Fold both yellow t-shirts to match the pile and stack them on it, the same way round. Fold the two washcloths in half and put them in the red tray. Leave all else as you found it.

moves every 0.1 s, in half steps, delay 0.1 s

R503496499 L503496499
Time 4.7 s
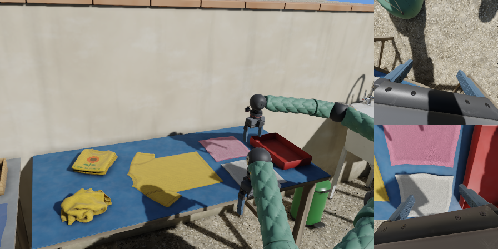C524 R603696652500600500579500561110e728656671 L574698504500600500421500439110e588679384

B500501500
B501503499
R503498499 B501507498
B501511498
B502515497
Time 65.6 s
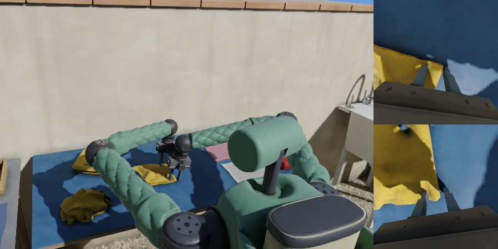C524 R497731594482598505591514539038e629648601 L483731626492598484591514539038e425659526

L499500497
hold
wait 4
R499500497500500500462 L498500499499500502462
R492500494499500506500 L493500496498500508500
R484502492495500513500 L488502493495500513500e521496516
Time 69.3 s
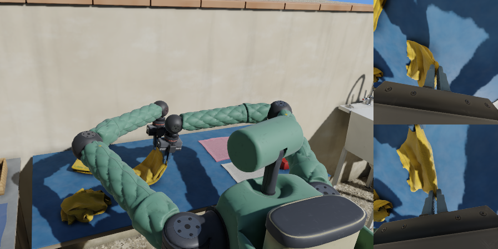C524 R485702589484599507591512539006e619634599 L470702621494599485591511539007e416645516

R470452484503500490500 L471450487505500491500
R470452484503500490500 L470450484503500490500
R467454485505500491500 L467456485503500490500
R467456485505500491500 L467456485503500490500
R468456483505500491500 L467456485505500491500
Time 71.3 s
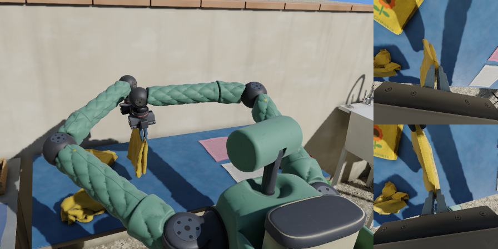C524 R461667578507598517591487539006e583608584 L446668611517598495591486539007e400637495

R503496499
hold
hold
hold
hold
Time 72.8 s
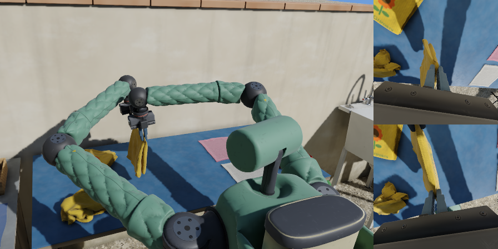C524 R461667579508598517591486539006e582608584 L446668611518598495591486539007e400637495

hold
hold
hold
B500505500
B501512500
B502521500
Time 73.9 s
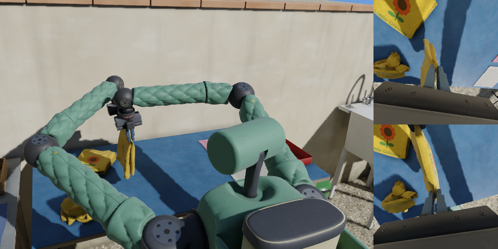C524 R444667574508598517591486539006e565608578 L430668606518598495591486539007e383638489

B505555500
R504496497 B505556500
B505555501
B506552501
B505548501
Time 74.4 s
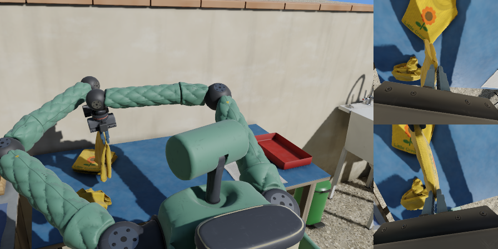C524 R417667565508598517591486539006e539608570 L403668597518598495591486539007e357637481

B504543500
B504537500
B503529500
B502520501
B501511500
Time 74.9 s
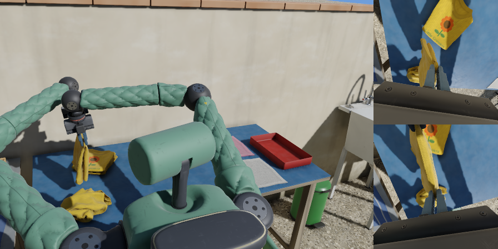C524 R397667559508598517591486539006e520608565 L383668591518598495591485539007e337637475

hold
hold
hold
hold
hold
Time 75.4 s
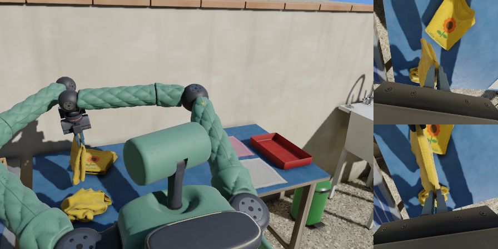C524 R395667559508598517591486539006e517608564 L381668591517598495591486539007e334637475

R501498498
L505496498
hold
hold
hold
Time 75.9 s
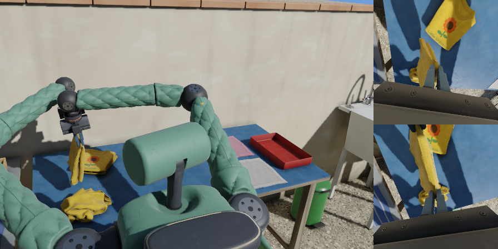C524 R395668559508598517591486539006e517608564 L381668590518598495591486539007e334637474

hold
hold
hold
hold
hold
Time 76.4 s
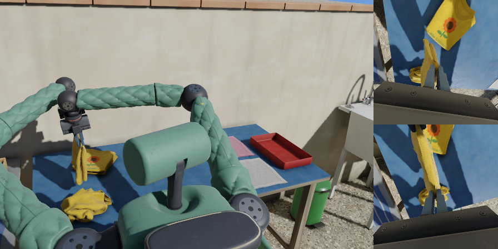C524 R395668559508598517591486539006e517608564 L381668590518598495591486539007e334637474

L503496499
hold
hold
hold
hold
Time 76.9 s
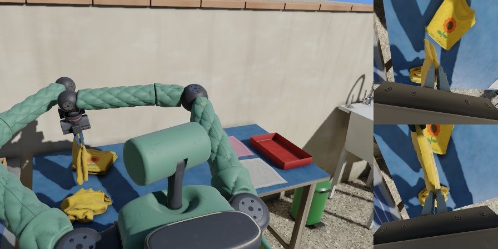C524 R395667559508598517591486539006e517608564 L381668590518598495591486539007e334637474

hold
hold
hold
hold
hold
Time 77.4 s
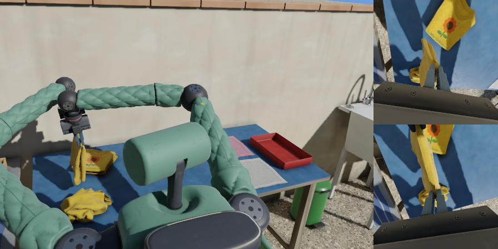C524 R395667559508598517591486539006e517608564 L381668590518598495591486539007e334637474

hold
hold
hold
hold
hold
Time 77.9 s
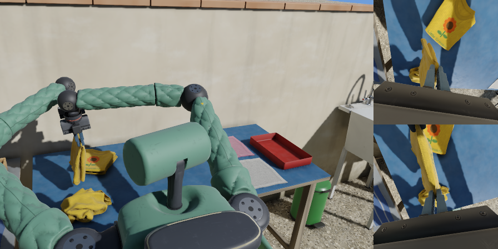C524 R395667559508598517591486539006e517608564 L381668590518598495591486539007e334637474

hold
hold
hold
R505494507500496500500 L500494504500498500500
R506492519501492498500 L497492514501494498500
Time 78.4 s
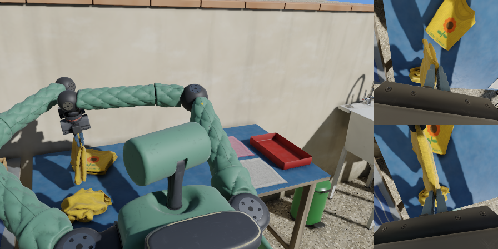C524 R395667559508598517591486539006e517608564 L381668590518598495591486539007e334637474

R508490536502488496500 L492490528504486497500
R507490551505482496500 L488488539505480496500
R508488561505478496500 L487488545505478496500
R511488565505476496500e499514506 L487488550505476496500e528502537
R513488566505476496500e499514506 L487488550505476496500
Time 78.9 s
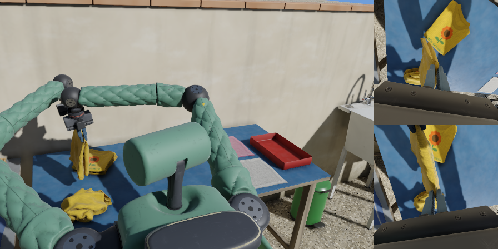C524 R396666569508598520585483550006e518610565 L378666598521598499585482550007e336638478

R510488562505476496500e496516507 L489486546505476496500
R508490561505476496500e494518506 L490488544505476496500
R509492564505476496500 L490490544505476496500
R510492566505476496500 L491492547505476496500
R510492566505476496500 L492492545505476496500
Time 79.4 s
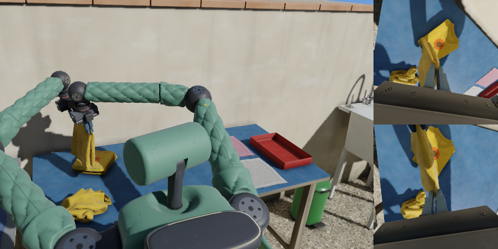C524 R398664586508597525571478566006e521611566 L374664611524597507571477566007e341637484

R511494565506476494500 L493494544505476496500
R512496563506476494500e493518505 L494496542505476496500
R512496563506476497500e494518506 L494496542506476497500
R513496566505478498500e496522507 L495496543506478497500
R512498563505478498500e494526508 L498496542505478498500
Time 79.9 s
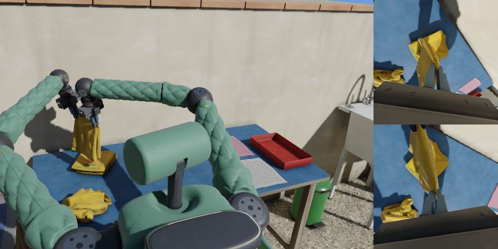C524 R400663604506595530554472579006e523613568 L371664623526595516555472579007e346637490

R512498563506478497500e491528509 L498498542507478499500
R512498563508478498500e493528510 L501498541507478499500
R512500563507480499500e491526509 L499500540507478499500
R514500564507480499500e491526509 L503500540505480498500
R513502566505478498500e491530509 L505502541506480497500
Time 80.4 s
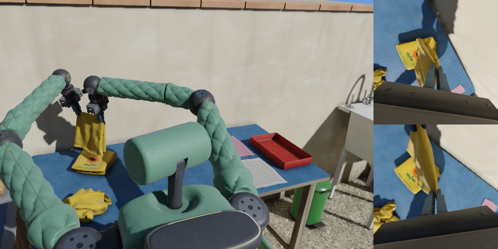C524 R402664621502594535538467586006e525616570 L370664635523594526538467586007e351637495

R514504564505478498500 L506504540508478498500
R512506563505480498500 L504504539507478499500
R513504561508480498500 L509502539507480499500
R514504562508480498500 L511504540505480498500
R514506559507480499500e486532506 L508506536505478498500e546510541
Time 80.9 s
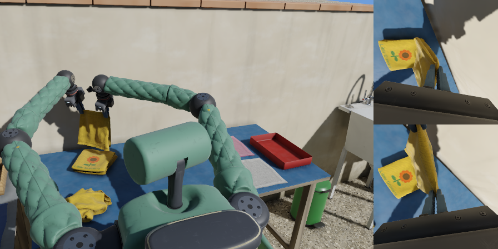C524 R405666638496592540521462590006e527620572 L371666646520592535521461590007e357638501

R513506557505480498500e481532506 L512506533505480498500
R510502541505486498500e480528503 L508500523505486498500
R507500524503492499500 L507498513504490500500
R504498509502496501500 L503498504
R504496502
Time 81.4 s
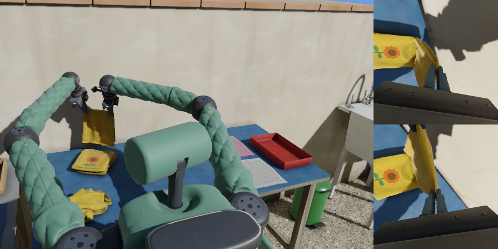C524 R407668651492590543508458590006e528623573 L372668653516590541508458590007e361638504

hold
hold
hold
hold
hold
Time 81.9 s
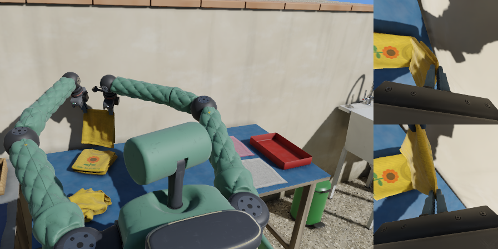C524 R407668651491590543508458590006e528624573 L372668654515590541507457590007e361638504

hold
hold
hold
R504496497500498500500
hold
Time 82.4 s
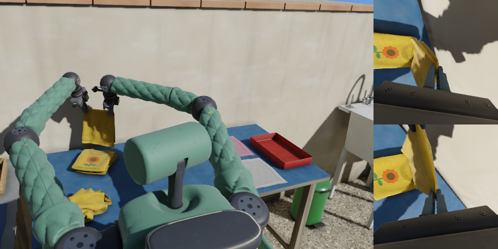C524 R407668651491590543508458590006e528624573 L372668654515590541507457590007e361638504

hold
hold
hold
hold
R503498504504500500500 L504498502503500499500
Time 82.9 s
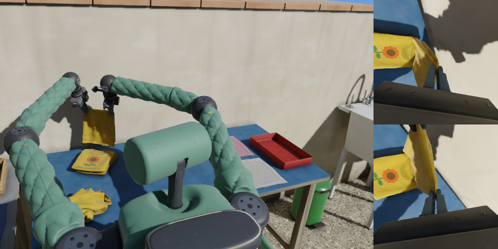C524 R407668651491590543507458590006e528624573 L372668654515590541507457590007e361638504

R503502506510500498500 L505502507507500499500
R503506511516500500500 L503506511516498500500
R503510511522500498500 L503510511523498499500
R503514506526500498500 L502514508527500496500
R502516501526498498500 L502518501527500496500
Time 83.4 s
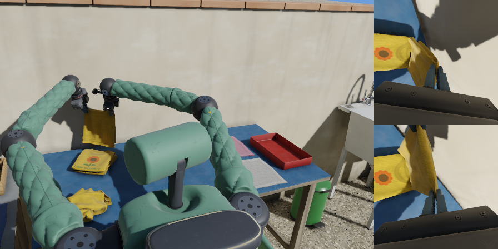C524 R407670653492585552507449586006e529623573 L373670656515585550507449586007e357641502

R503520490522498498500e490510502 L502520488522500498500
R501524478514500499500e488512501 L502522476514500499500
R502522467509500500500e489514503 L502520467509500500500
R502522462504500500500e489516503 L499520463507500499500
R500520462504500500500 L500518462505500498500
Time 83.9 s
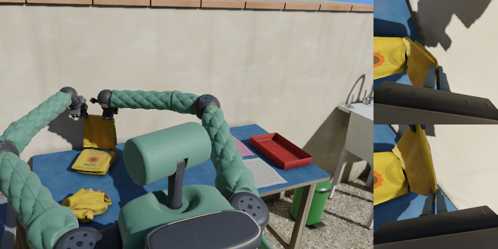C524 R407676650493576565506435576006e532622573 L372676653517576563506435576007e346647492

R500520462505500498500 L501520460505500498500e477522479
R500518462505500498500 L501518460
R501516460504500500500 L499518459504500500500
R501516460504500500500 L501516460504500500500
R501518460 L499518459504500500500
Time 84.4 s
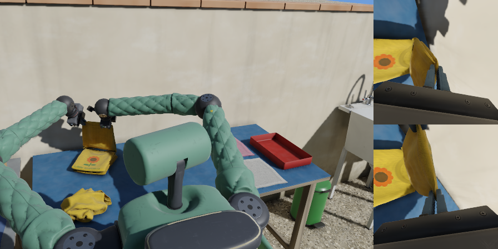C524 R406682640493573568506432573006e533621573 L372682643517573566505432573007e337650482

R500518462503500499500 L500516462
R500522462503500499500e481514501 L500520462503500499500
R500524462504500500500e479512500 L499522463504500500500
R499524463 L501524464
R501524464503500499500 L501526464503500499500e487522482
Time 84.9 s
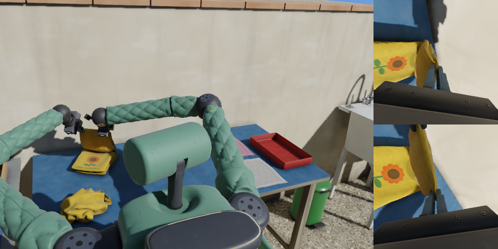C524 R406688630493570571505430571006e533621573 L371688633517570569505430571007e330653472

R502526467503500499500 L502526467503500499500e489518483
R502526467504500500500 L500526466503500499500
R500528466 L500526466504502500500
R498526465503500499500 L498528465
R498528465503500499500 L499526468503500499500
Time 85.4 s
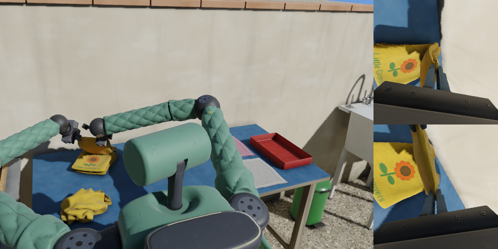C524 R405695622493568573505428569006e531623573 L370696624517569571505428569007e324656463

R499530468504500500500 L501526469503500499500
R502528471504500500500e477518501 L503528470504500500500
R503528470 L501530469
R501526469503500499500 L501528469504500500500
R500530466504500500500 L502528467
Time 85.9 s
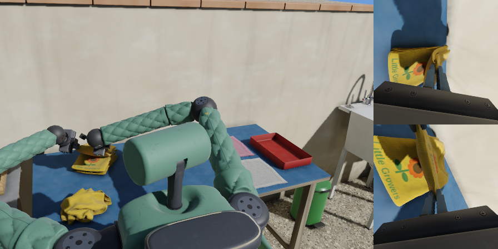C524 R404703614494566574505426567006e528625574 L370704616518566573505426567007e320661456

R499530468504500500500 L501528469504500500500
R501530469504500500500 L501528469
R501528469 L501528469503500499500e493518483
R501528469503500499500e473522499 L501528469503500499500e493516483
R502524471e474516498 L500524470
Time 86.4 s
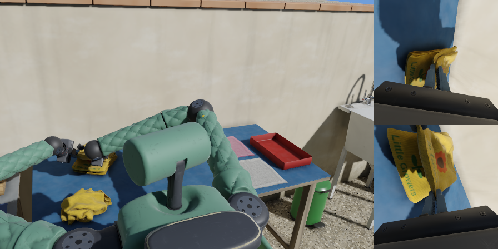C524 R404712605494564576505424564006e525629574 L369712608518564574505424565007e317665448

R501518478 L500520475
R501510485 L501510485
L504502493
L504498497
hold
